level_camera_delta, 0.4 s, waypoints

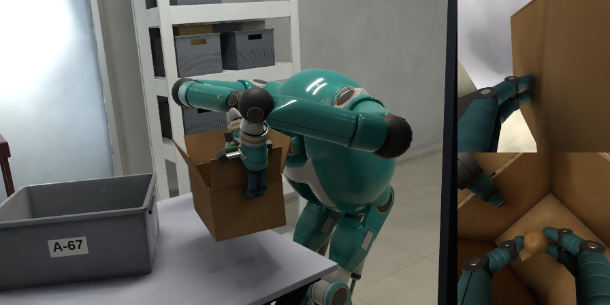R 3 373 1085, -7 84 -54, -92 15 36, 21, tips 0 -19 145, 12 20 147, -12 20 146. L 22 350 1007, -9 90 42, -26 -43 87, 0, tips 0 9 145, 12 -8 146, -12 -8 146. Camera 1295, -2 25 97, 100 8 0

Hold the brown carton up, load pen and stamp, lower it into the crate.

R500516496500501500486t500500499i500500500m500500499 L500499500501500500500t500483490i500513494m500515493
